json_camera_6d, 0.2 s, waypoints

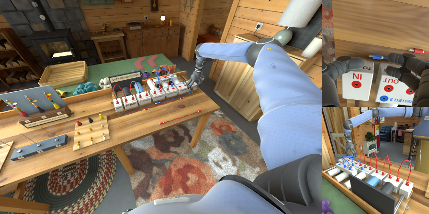R 312 -181 1135, -1 68 73, -88 34 -34, 44, tips 0 -34 158, 15 33 160, -15 33 160. Base. Head -16 46. Camera 764, 0 -70 -72
{"arm": {"position": [0.312, -0.181, 1.135], "rotation": [0.481, 0.644, -0.596, -0.877, 0.344, -0.336], "gripper": 0.044, "thumb": [0.000, -0.034, 0.158], "index": [0.015, 0.033, 0.160], "middle": [-0.015, 0.033, 0.160]}, "base": [0.000, 0.000, 0.000], "head": [-0.279, 0.801]}

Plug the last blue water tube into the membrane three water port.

{"arm": {"position": [0.307, -0.165, 1.159], "rotation": [0.490, 0.637, -0.596, -0.872, 0.353, -0.340], "gripper": 0.044, "thumb": [0.000, -0.034, 0.158], "index": [0.015, 0.033, 0.160], "middle": [-0.015, 0.033, 0.160]}, "base": [0.000, 0.000, 0.000], "head": [-0.279, 0.801]}
